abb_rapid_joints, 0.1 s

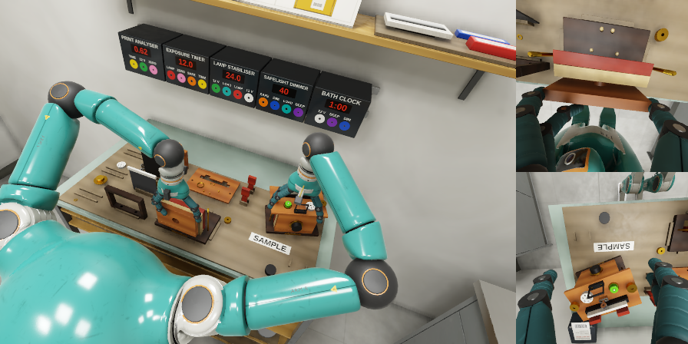R joints 138 98 -83 107 116 -107 -48, 427 -346 226, 0 0 -100, 0 100 0, 126, tips 0 -75 146, 12 74 147, -12 74 147. L joints 147 47 -87 119 -59 77 13, 332 -6 144, 0 0 -100, 8 -100 0, 113, tips 0 72 145, 12 -82 142, -12 -34 146. Torso joints 379. Base. Camera -101 -327 823, 72 15 -68, 32 -94 13
T_ROB_R: MoveAbsJ [138.0,98.0,-82.7,106.8,115.8,-107.1,-48.1], vmax, fine, tool0;
T_ROB_R: g_MoveTo 126.1;
T_ROB_R: Set_thumb [0.0,-74.9,145.6];
T_ROB_R: Set_index [11.5,73.6,146.7];
T_ROB_R: Set_middle [-11.5,73.6,146.7];
T_ROB_L: MoveAbsJ [147.1,47.4,-86.8,119.4,-59.3,77.4,12.9], vmax, fine, tool0;
T_ROB_L: g_MoveTo 112.6;
T_ROB_L: Set_thumb [0.0,71.7,144.6];
T_ROB_L: Set_index [11.5,-82.0,142.3];
T_ROB_L: Set_middle [-11.5,-34.0,146.1];
Set_torso [379.3];
Set_base [0.0,0.0,0.0];

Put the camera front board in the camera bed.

T_ROB_L: MoveAbsJ [146.8,47.2,-87.1,119.7,-59.9,76.9,13.3], vmax, fine, tool0;
T_ROB_L: g_MoveTo 97.3;
T_ROB_L: Set_thumb [0.0,54.4,148.7];
T_ROB_L: Set_index [11.5,-51.2,152.1];
T_ROB_L: Set_middle [-11.5,-34.2,146.1];
